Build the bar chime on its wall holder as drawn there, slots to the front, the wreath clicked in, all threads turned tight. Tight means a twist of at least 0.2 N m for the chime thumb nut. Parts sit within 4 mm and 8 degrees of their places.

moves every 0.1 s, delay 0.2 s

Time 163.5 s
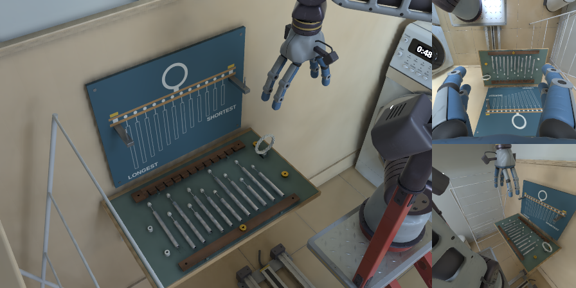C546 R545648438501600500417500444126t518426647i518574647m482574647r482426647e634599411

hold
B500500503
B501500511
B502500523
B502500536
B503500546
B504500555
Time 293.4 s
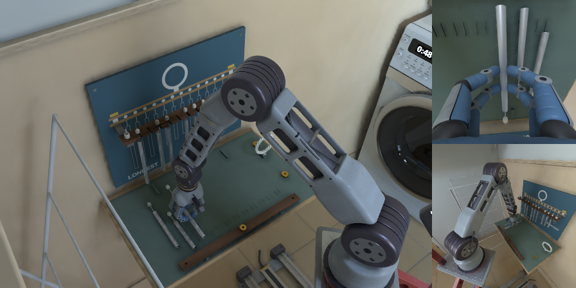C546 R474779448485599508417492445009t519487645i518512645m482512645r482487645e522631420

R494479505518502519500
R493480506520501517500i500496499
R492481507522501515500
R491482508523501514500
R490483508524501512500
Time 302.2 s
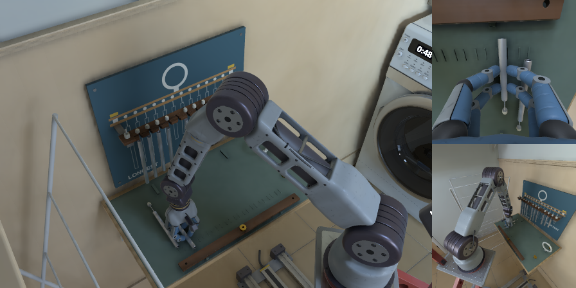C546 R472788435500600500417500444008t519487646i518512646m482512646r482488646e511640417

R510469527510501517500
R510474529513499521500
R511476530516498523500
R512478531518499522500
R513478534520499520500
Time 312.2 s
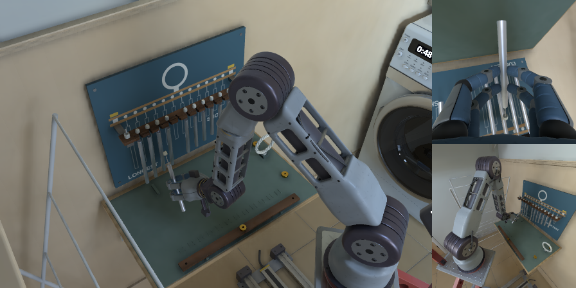C546 R469756459437551559426485435009t519487645i518512645m482512645r482488645e520631416

R506482525526505509500
R506479529525506509500
R507476533520507509500
R507474535514508509500
R506479529508506506500
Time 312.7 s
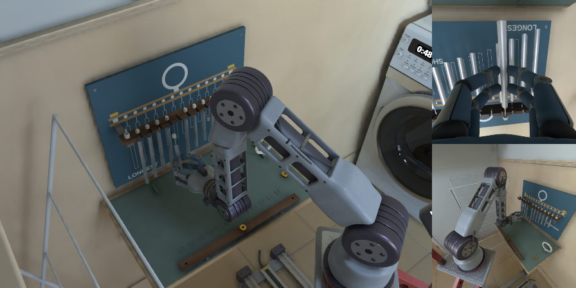C546 R472744473439510578421501438009t519487645i518512645m482512645r482488645e513643423

R503487519504504504500
R502493509
hold
hold
hold
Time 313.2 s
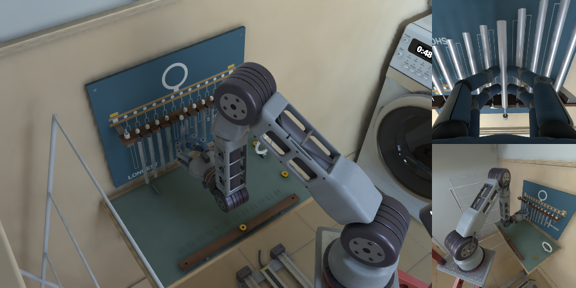C546 R474737482444500583417500444009t519487645i518512645m482512645r482488645e515643427

hold
R497501504
R494501508
R491501511499500500500m500495499
R491501512
R492502512
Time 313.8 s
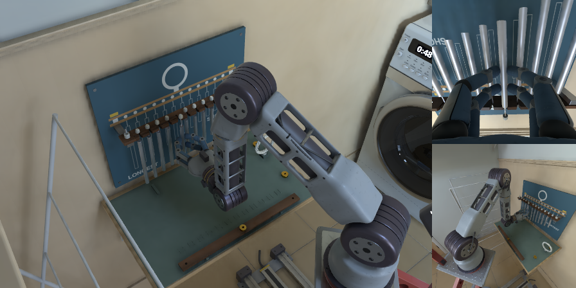C546 R473738485444500583417500444009t519487645i518512645m482512645r482488645e515643428

R493504510i500495498
R496506505
R499506502
hold
R500501500i500496499
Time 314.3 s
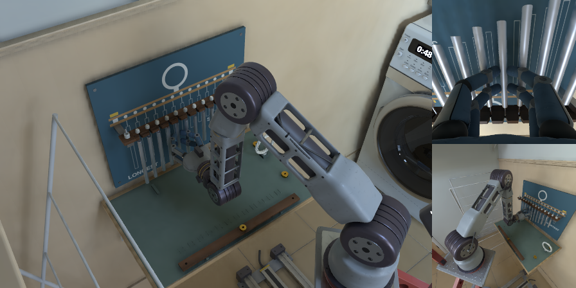C546 R469740489444501583417500444009t519487645i518512645m482512645r482488645e515645430

hold
hold
R500501500t500502500i500497499m500496499r500504499
R501502499t500501500i500499500m500499500r500501500
R504502494t500499500i500501500m500501500r500499500
R509502488499500500500
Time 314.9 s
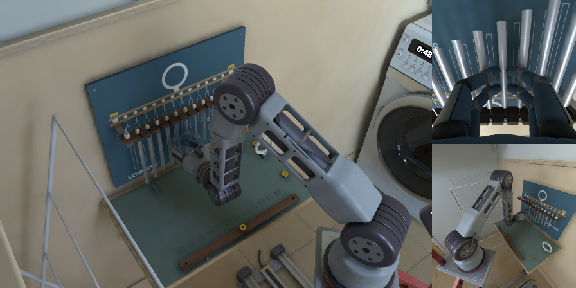C546 R470741489444501583417499444008t519487645i518511645m482512646r482488645e515646431

R514503480495499499500t500496500i500504500m500505500r500496500
R519507474490498499500t500492501i500509501m500509501r500492501
R518511475482499501500t500489501i500512501m500512501r500488501
R515514481476500503500t500488501i500513501m500512501r500487501
R514515484474501505500
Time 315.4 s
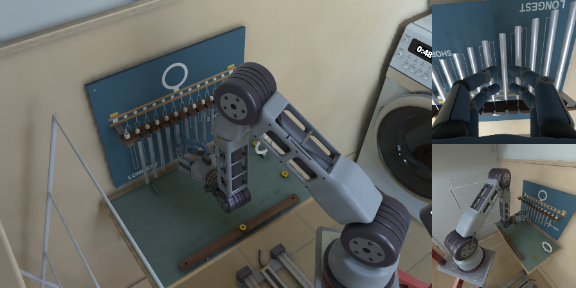C546 R477744479442513581418491443024t519479646i518519646m482520646r482480646e516641426

R514516485474502506500m500505500
R513516485474504505500i500503500
R514516486474505504500
R514517485474507504500
R514517486474508504500
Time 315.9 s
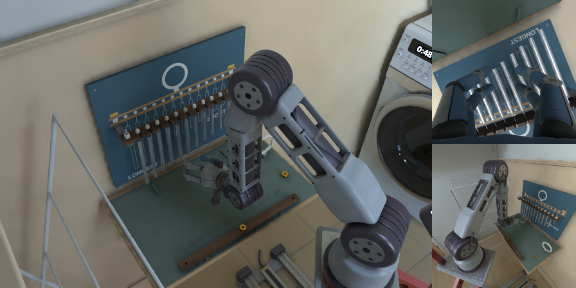C546 R484753470444544570418459460042t519471646i518529646m482529647r482471646e524631423

R514517485475510503500
R516516486475511502500
R516516484475512501500
R517514485476513501500
R517514484477514499500
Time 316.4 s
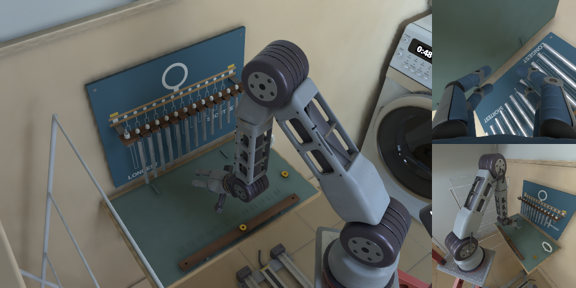C546 R493763461452570554417444499042t519471646i518529646m482529647r482471646e530625422

R519513484478515498500
R519512483478515498500
R519512483479516497500
R519512483480517495500
R519512483481518492500
